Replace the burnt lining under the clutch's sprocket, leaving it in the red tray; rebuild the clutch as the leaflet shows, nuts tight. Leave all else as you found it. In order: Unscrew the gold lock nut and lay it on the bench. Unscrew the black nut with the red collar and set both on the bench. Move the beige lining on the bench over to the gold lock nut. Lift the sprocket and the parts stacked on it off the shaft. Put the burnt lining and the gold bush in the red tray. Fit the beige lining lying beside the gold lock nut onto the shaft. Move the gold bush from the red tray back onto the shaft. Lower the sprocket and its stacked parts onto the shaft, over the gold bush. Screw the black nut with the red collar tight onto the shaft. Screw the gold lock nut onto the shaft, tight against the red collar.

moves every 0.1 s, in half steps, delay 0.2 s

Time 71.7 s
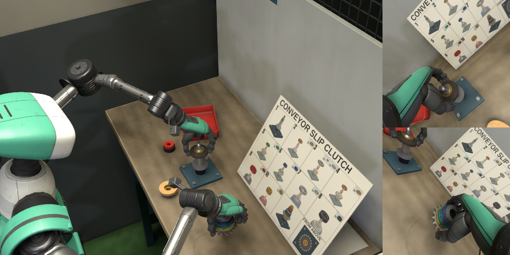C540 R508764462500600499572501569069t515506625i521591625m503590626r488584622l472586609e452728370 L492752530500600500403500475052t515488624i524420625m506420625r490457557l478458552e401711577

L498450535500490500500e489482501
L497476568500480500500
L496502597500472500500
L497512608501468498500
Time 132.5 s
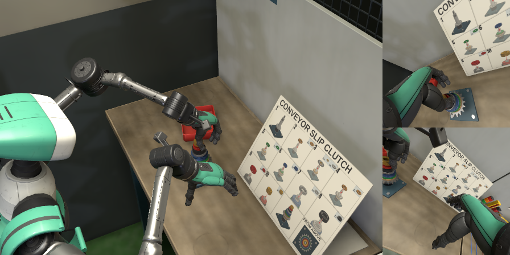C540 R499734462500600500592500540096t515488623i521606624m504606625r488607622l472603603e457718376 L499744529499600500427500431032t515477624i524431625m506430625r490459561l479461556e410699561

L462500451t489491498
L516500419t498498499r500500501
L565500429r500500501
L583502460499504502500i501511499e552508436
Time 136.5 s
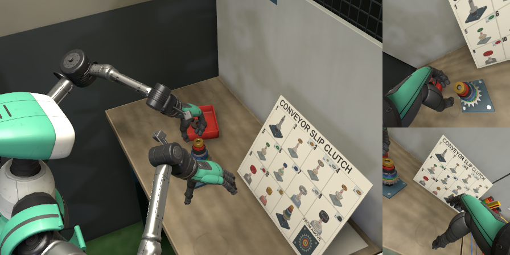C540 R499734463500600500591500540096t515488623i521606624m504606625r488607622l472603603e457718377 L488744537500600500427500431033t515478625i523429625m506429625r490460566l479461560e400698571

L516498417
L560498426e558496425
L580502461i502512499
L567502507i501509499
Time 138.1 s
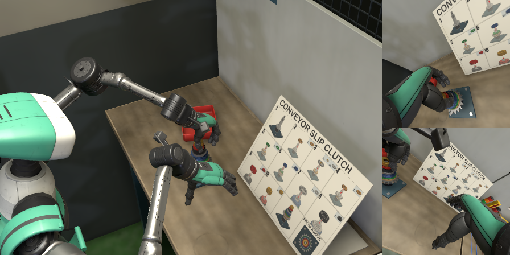C540 R499734462500600500592500540096t515488623i521606624m504606625r488607622l472603603e457718377 L499744526499600500427500431033t515478624i523430625m506429625r490460566l479461560e411698558

L422500508t491495500i500499500e455486541
L453498455t491491499
L513500420t498498500
L563500423t499500500
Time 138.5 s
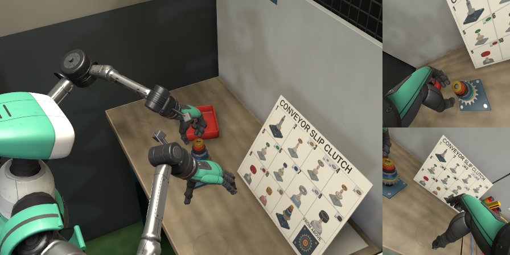C540 R498734463500600500591500540096t515488623i521606624m504606625r488607622l472603603e457718376 L488743534501600500428500431034t516479625i523430625m506429625r490460566l479461560e401698569

L581502457i501510499
L570502502i501510499e527512471
L517502563i501502500m501504499e481504530
L460498584i501499500e452498565
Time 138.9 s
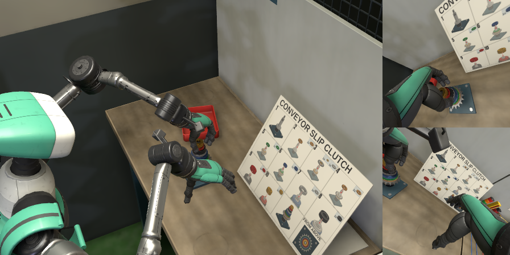C540 R499734464500600500591500540096t515488623i521606624m504606625r488607622l472603603e457718377 L497744524499600500428500431033t514477625i523429625m506428626r490460566l479461560e410698559

L423498556e440494570
L417500511t491499500e453490545
L456498460t489492499e492486498
L506498425t496497499
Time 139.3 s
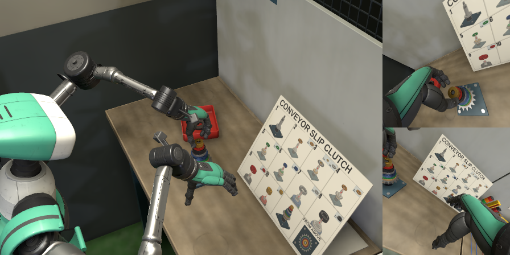C540 R499734463500600500592500540096t515488623i521606624m504606625r488607622l472603603e456718376 L492744533500600500427500431040t526484625i524430625m507429625r490460566l479461560e404698567

L536506454t498499500
L544508492i502508499
L529506509i501513499
L510502507m501501500
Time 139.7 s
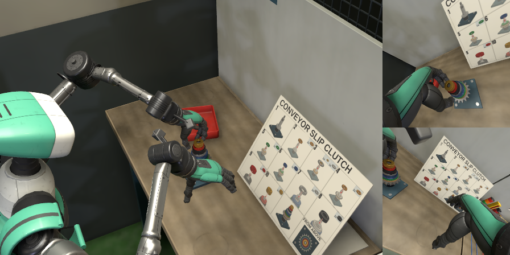C540 R498734464500600500591500541096t515488623i521606624m504606625r488607622l472603603e457718377 L490744528500600500429500430036t515477624i524422626m505429625r490460566l479461560e405697564

Li500501500
Li500498500
hold
hold
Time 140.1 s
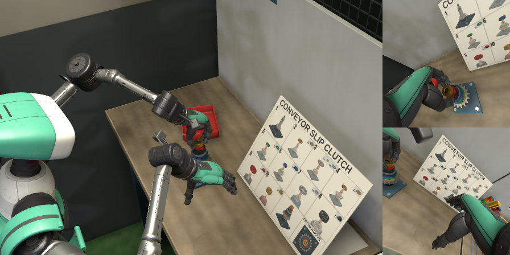C540 R499734463500600500591500540096t515488623i521606624m504606625r488607622l472603603e457718376 L493744529500600500427500431032t515477625i524431625m507429625r490460566l479461560e406698564

hold
L501500498
hold
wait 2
Lt500494500i500504500m500505500
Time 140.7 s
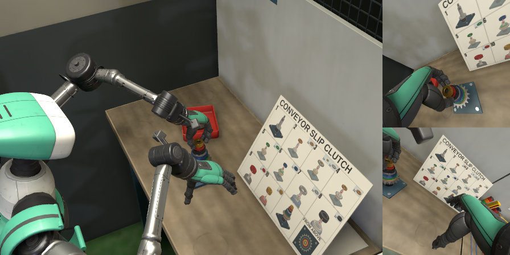C540 R499734463500600500591500540096t515488623i521606624m504606625r488607622l472603603e457718377 L493745529500600500427500431033t515477625i524429625m507429625r490460566l479461560e406698564

L500498500500502500500
Lt500494500i500504500m500505500
L500500500500504500500t500499500i500504501m499500500
Li500504500
L500500500500506500500i500505500
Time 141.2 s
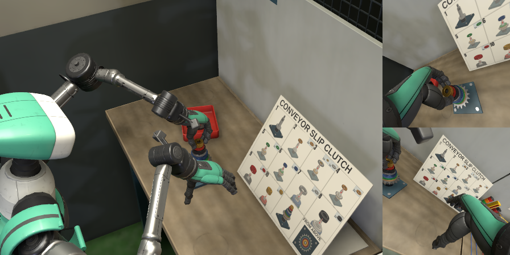C540 R499734463500600500591500540096t515488623i521606624m504606625r488607622l472603603e457718377 L493745529500600500427500432026t515474625i524433625m507433626r490460566l479461560e406698564

L500500500500520500500t500496499i500502499m500502499
L498500499500538500500t501481495i498508498m500509497r500500499l500500498
L498500499498548499500t503466487i497515495m500515494r500500497e475510534
L498498501498550499500t504458480i497520492m499520491l500500497
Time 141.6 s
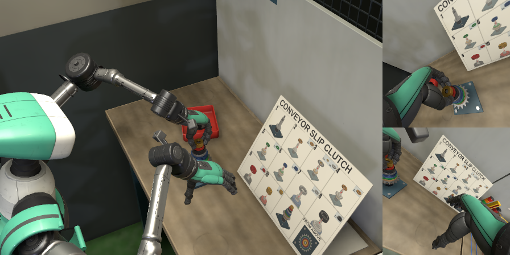C540 R499734463500600500591500540096t515488623i521606624m504606625r488607622l472603603e457718377 L493745529500600500420500440024t515474625i524436625m506433625r490460566l479461560e405699566

L499498502500548500500i497520492m499521491r500500497
L499500502500548500500r500500497l501499497
L501500502498550499500t498462481m501521490r500500497
L499498502498548499500r500500497l501499498
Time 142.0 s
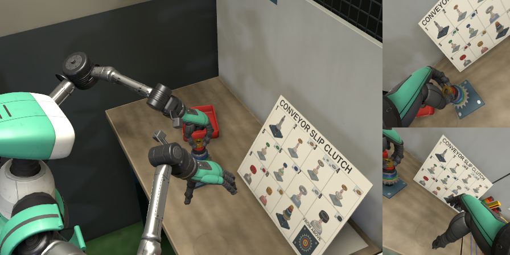C540 R499734463500600500591500540096t515488623i521606624m504606625r488607622l472603603e457718377 L493745528500600501405500470018t521469624i524438625m504433625r490460562l479461557e401702572

L500498506498536499500t495464482m502521490r500499497l500500498
L500498506498526501500e493510510
L500498506499518502500t492465482i498516493r500499497l500500498
L500498508500516500500t498464481i498516493m500519491l500499498
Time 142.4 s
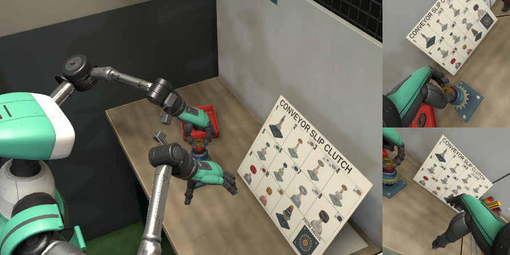C540 R499734463500600500591500540096t515488623i521606624m504606625r488607622l472603603e457718377 L493745528501600500400501499015t524467624i523440624m505434625r490459559l479460554e398706576

L499498510500516500500
L501498511500518500500r499499499
L499500510499528502500
L499500512501536502500t495475487i497514495m499519492r500498499l500499499
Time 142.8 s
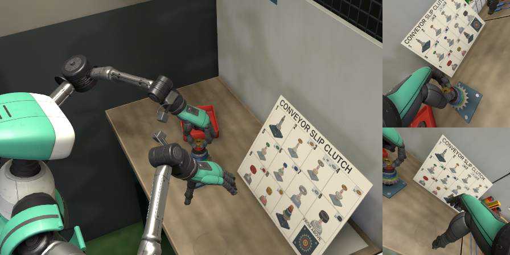C540 R499734463500600500591500540096t515488623i521606624m504606625r488607622l472603603e457718377 L493745527501600500401501511011t525465623i524443623m506435625r490459557l478459552e398708578

L497500512500528500500t494479488i497515494
Lt494479489
L497500512t493479488i497517492m498518492
hold
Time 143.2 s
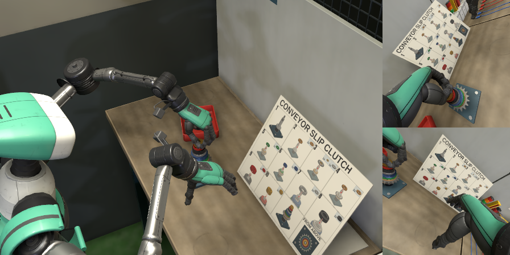C540 R499734463500600500591500540096t515488623i521606624m504606625r488607622l472603603e457718377 L493745527501600500405501531000t528450618i522444624m507439624r490457556l478458551e398711579

hold
L491500516t496487492i503517493m500514493r499500501l500500501
L489498516501496502500t493506502i505505498m501502498r499500503l501502504
L489500516t490527508i505492501m502490501r500501505l501502506
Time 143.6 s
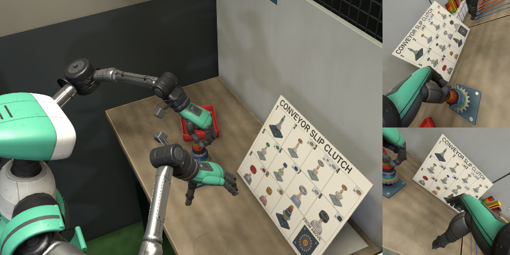C540 R499734463500600500591500540096t515488623i521606624m504606625r488607622l472603603e457718377 L494745527501600500405501531000t525444616i516444624m504443623r490457556l478458551e398711579

L492500514499494502500t488534508i503485501m502486501r500502505l501502506
Lt486538508i502486501m501486501r500501504l500501504
L494502515502496501500t483543508i502491501m500493501l500501503
L495508517502496501500t481542505r500500502l500500502
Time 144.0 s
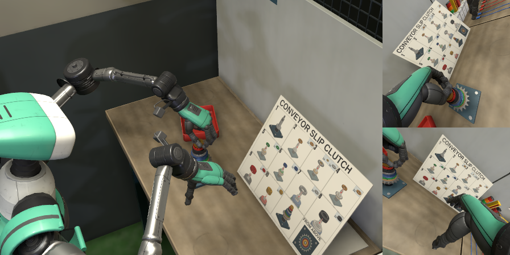C540 R499734463500600500591500540096t515488623i521606624m504606625r488607622l472603603e457718377 L493744527500600499404501530004t527451617i522433625m506431625r490458561l479460557e398711579

L498512514499490502500t482531500m500501500r500500502e496490501
L501502502499458502500t499500500
L499498496502422501500t505487501r500500501
L499496496502402499500t507484501r500501501
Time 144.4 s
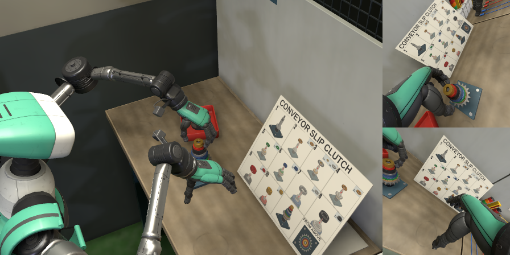C540 R499734464500600500591500541096t515488623i521606624m504606625r488607622l472603603e457718377 L492745530500600499403500523054t508496623i524427626m506427625r490458564l478461559e397710579

L499496498502398499500
L500498500502398501500t502496500r500501501e540458437
L502500501502404501500
L502498501502436501500
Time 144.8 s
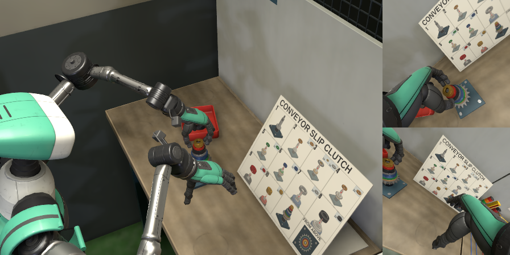C540 R498734463500600500591500540096t515488623i521606624m504606625r488607622l472603603e457718377 L492745529500600499409500459038t514481624i524427626m506427625r490459565l478461559e400702573

L500498500502472501500
hold
hold
hold
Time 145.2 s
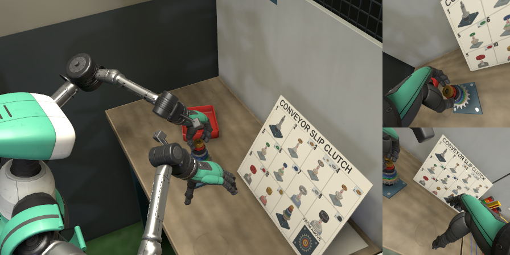C540 R499734463500600500591500540096t515488623i521606624m504606625r488607622l472603603e457718377 L493745529500600499430500429037t515480624i524427626m506427625r490460566l478461559e406698564

Lt500495500i500506500m500505500
L498498499500502500500
Lt500495500i500506500m500505500
L499498502500504500500t500496500i500506500m500505500
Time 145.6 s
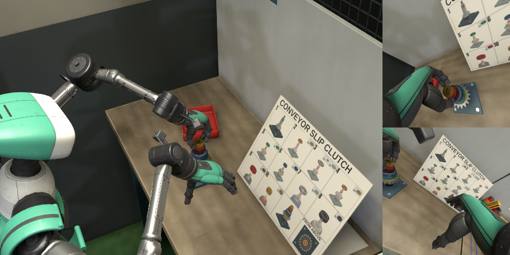C540 R499734463500600500591500540096t515488623i521606624m504606625r488607622l472603603e457718377 L493745529500600500430500429033t515477624i524430626m506429625r490460566l478461559e406698564

L500500500t500495500i500506500m500505500
L500500500500502500500t500501500i500502500m500505500
L498500499500502500500t500497499i500503499m500501500
L498500499500506500500t501482495i499510497m500507497r500500499l501500499
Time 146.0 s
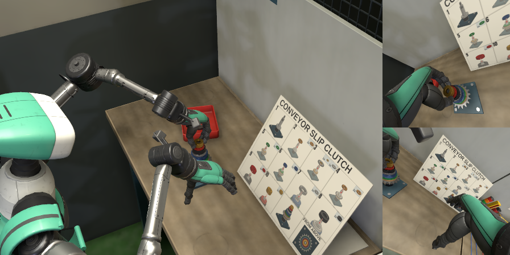C540 R499734463500600500591500540096t515488623i521606624m504606625r488607622l472603603e457718377 L493745530500600500429500430025t515475625i524435626m506434625r490460566l478461559e406698564

L498500499500518500500t503466488i497518494m499514493r500500497l501500497
L498500499500530500500t505458481i496523491m499520490e486502519
L500500500498536499500r500500497
L501500498498538499500t503459481i497523491m500520490r500500497l501500498
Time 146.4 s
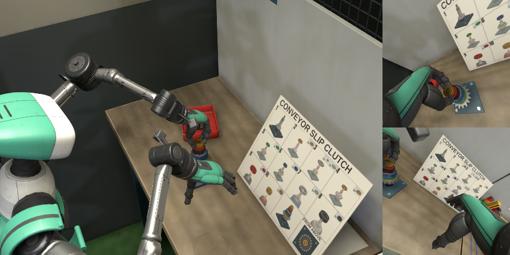C540 R499734463500600500591500540096t515488623i521606624m504606625r488607622l472603603e457718377 L492745530500600500423500436022t516473624i524436626m506435625r490460564l479461558e405699565

L501500498498538499500l501500498
L501500496500538500500t499459481r500500497l500500498
L502500494500530500500t497460481l500500498
L500498494498522499500t495459481m500518491r500499497l500500498
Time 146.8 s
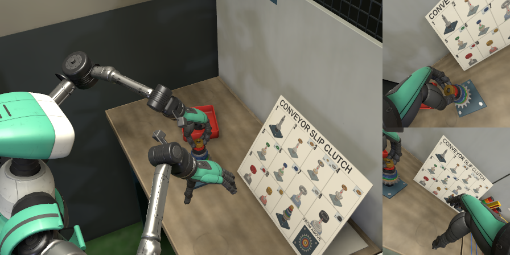C540 R498734464500600500591500541096t515488623i521606624m504606625r488607622l472603603e457718377 L492745530500600500410500457021t522473624i526436626m505437625r490460561l479461555e402700571

L501500498500496500500
Lt492460481r500499498l500499498
hold
hold
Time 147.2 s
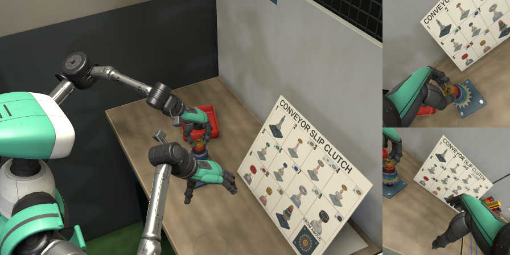C540 R499734464500600500591500540096t515488623i521606624m504606625r488607622l472603603e457718377 L492745530500600500406500465021t523472624i526436626m505437625r490459558l479460553e400702573

Lt493460481r500499499l500499499
Lt496473490i496515495m501512494
L501500498500500500500t498493499i499504499m500503499r500500501l500500501
Lt500501500i500499500m500499500r500501501l500501501
L500500500500498500500t500501500i501499500m500498500
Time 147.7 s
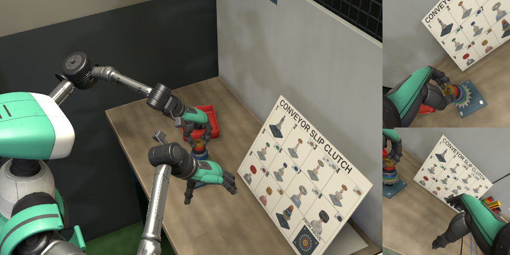C540 R498734463500600500591500540096t515488623i521606624m504606625r488607622l472603603e457718377 L492745530500600501408500462021t522473624i526436626m504437625r490458556l478459551e401702572

Lt500501500i500498500m500497500
L499500502500498500500t500502500i500498500m500497500
L500492500t498505499i500493499m500493500r500500502l501500501
L501466498500498500500t494511499i499489499m501488500r500500504l501501504
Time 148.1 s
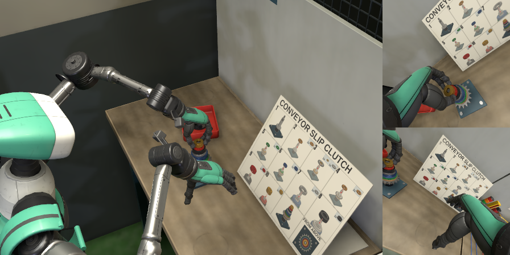C540 R499734463500600500591500540096t515488623i521606624m504606625r488607622l472603603e457718377 L492745530500600501408501461025t522475625i526434626m504436625r490459557l478460552e401701572

L491442502t494513499i498485499m501484500r500501503l501501503
L467432519498500499500t495515500i498484500m501483500r500501506e469474512
L441440539t498511500i499488500m501488500l500500502
L419458555r499499503
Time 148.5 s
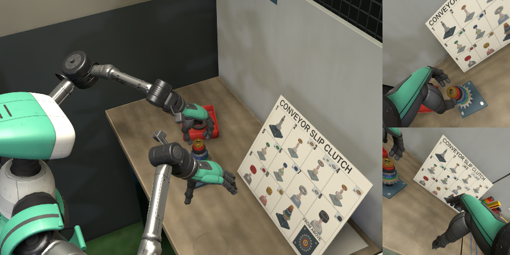C540 R499734463500600500591500540096t515488623i521606624m504606625r488607622l472603603e457718377 L492739530500600501409501460047t518485624i525423625m505423625r490460561l479461555e401700571

L408476564t499503500r500500502
L405482568499500502500r500500501l500500502
L410486563r500500501e410518549
L426488551l500500502e425514534
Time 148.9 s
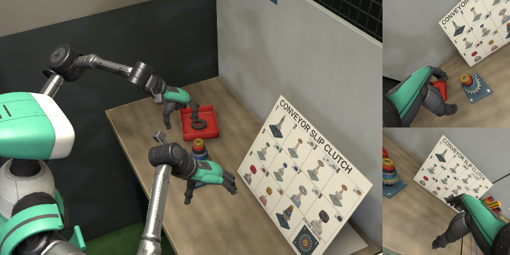C540 R499734463500600500591500541096t515488623i521606624m504606625r488607622l472603603e457718377 L480730538501600500408501460069t516495624i524411625m506411625r490460565l479461557e387698580

L447492537498500501500
L473494519
hold
hold
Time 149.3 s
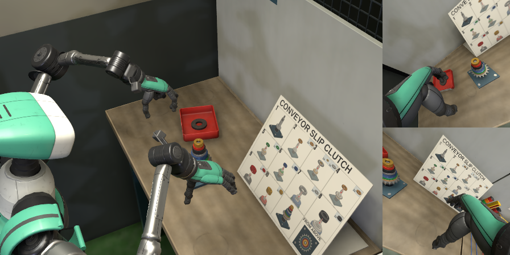C540 R498734463500600500591500540096t515488623i521606624m504606625r488607622l472603603e457718377 L463728550501600500408501460070t515496624i524411625m506411625r490460566l478461559e371702588

hold
hold
hold
hold
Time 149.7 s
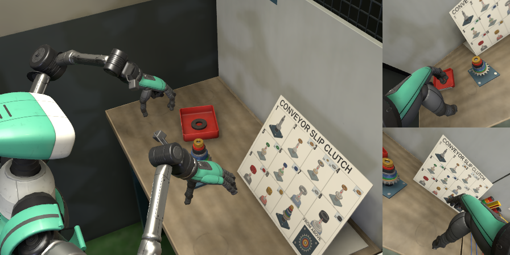C540 R499734463500600500591500540096t515488623i521606624m504606625r488607622l472603603e457718377 L461727551500600499408500460070t515496624i524411625m506411625r490460566l478461559e370702589

L498500501
hold
hold
hold
hold
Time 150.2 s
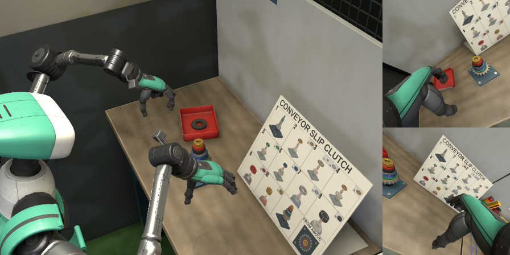C540 R499734463500600500591500540096t515488623i521606624m504606625r488607622l472603603e457718377 L461727551500600499408500460070t515496624i524411625m506411625r490460566l478461559e370702589

hold
hold
hold
hold
